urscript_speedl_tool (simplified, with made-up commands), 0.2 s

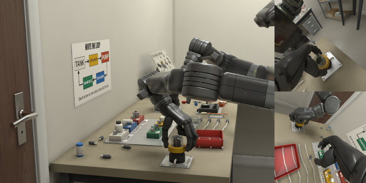R 163 291 1447, 0 100 0, -83 0 -56, 42, tips 15 18 124, 24 75 125, 6 75 125, -10 40 66, -21 39 60. L 121 388 1210, -3 100 -6, -89 1 47, 61, tips 15 -9 124, 24 -84 126, 6 -85 126, -10 -40 66, -21 -39 60. Base. Camera 445, 0 17 99, 100 2 0

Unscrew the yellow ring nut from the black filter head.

right: speedl(in_tool([0.000, 0.000, 0.000, 0.00, 0.00, 0.00]), a=5)
right: rq_move(145)
right: set_thumb([0.000, 0.000, 0.000])
right: set_index([0.000, 0.000, 0.000])
right: set_middle([0.000, 0.000, 0.000])
right: set_ring([0.000, 0.000, 0.000])
right: set_little([0.000, 0.000, 0.000])
left: speedl(in_tool([-0.004, 0.002, 0.000, -0.01, 0.02, -0.17]), a=5)
left: rq_move(120)
left: set_thumb([0.001, -0.024, 0.000])
left: set_index([0.000, 0.024, 0.000])
left: set_middle([0.000, 0.024, 0.000])
left: set_ring([0.000, 0.000, 0.000])
left: set_little([0.000, 0.000, 0.000])
set_base([0.000, 0.000, 0.00])
